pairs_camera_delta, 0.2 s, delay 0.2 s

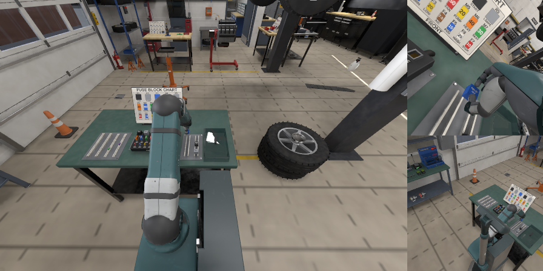R -123 -36 1027, 0 69 73, 1 -73 69, 12, tips 17 27 107, 17 65 108, 6 43 67. Base. Head -90 47. Camera 817, 0 -69 -73

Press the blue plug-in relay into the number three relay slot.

position x=-4 y=-21 z=-11 rotation rx=-0.1 ry=-0.2 rz=+0.0 grip=-12 thumb thumb_x=+0 thumb_y=+6 thumb_z=-3 index index_x=+1 index_y=-7 index_z=-3 middle middle_x=+0 middle_y=+1 middle_z=-4 | base forward=+0 left=+0 turn_left=+0.0
